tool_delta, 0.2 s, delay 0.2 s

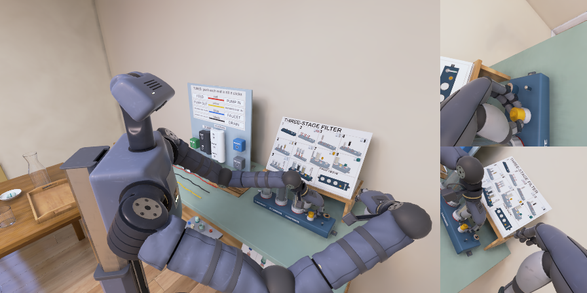R 426 481 516, 25 91 34, 12 -38 92, 96, tips 15 -12 123, 21 106 124, 4 106 125, -13 107 122, -28 104 102. L 375 676 749, 4 97 23, -99 1 12, 16, tips 14 -32 124, 24 -63 125, 6 -62 125, -10 -43 56, -22 -42 51. Base. Camera 742, -1 41 91, 100 3 0

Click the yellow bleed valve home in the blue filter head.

R500500500 L501501501500500500511t500506500i500494500m500494500r500501502l500501502 B500500500
